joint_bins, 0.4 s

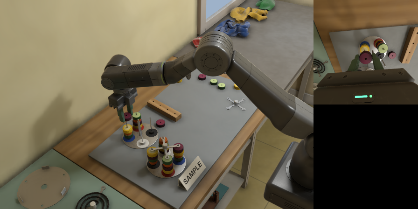R joints -21 61 42 0 77 21, 729 187 133, 0 0 -100, 0 -100 0, 38. Torso joints 449. Base. Camera -3 862 983, 50 -59 -63, -79 -60 -6

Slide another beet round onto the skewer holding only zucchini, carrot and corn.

127 131 126 128 127 129 69 128 128 128 128
